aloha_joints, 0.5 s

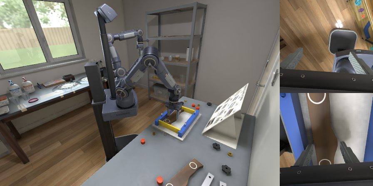R joints 31 32 15 113 -47 38 -17, 398 -328 54, 0 -1 -100, 59 -81 1, 64. L joints 8 -10 8 93 -19 97 -2, 310 319 414, 0 0 -100, 0 -100 0, 110. Torso joints 574. Base. Camera 20 -1053 653, 16 88 -44, 98 -21 -6
[0.133, -0.181, 0.139, 1.622, -0.327, 1.694, -0.037, 1.00, 0.549, 0.554, 0.257, 1.978, -0.818, 0.664, -0.302, 0.58, 0.574, 0.000, 0.000, 0.000]

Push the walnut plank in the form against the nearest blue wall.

[0.134, -0.181, 0.139, 1.622, -0.327, 1.694, -0.038, 1.00, 0.606, 0.591, 0.280, 1.841, -0.761, 0.736, -0.436, 0.01, 0.574, 0.000, 0.000, 0.000]
